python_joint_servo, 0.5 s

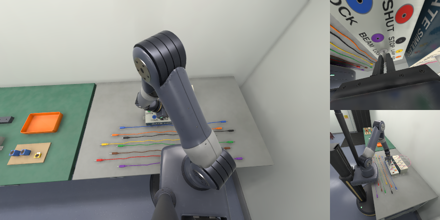R joints -44 49 103 -38 62 154, 362 121 74, 9 -66 -74, 99 13 0, 10. Torso joints 531. Base. Camera 7 157 740, 50 1 -87, 3 -100 0
arm.servo_j([-0.759, 0.848, 1.793, -0.659, 1.086, 2.688])
arm.gripper.move(0.010)
torso.move(0.531)
base.move(0.000, 0.000, 0.000)

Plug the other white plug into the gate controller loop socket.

arm.servo_j([-0.758, 0.877, 1.789, -0.668, 1.063, 2.706])
arm.gripper.move(0.000)
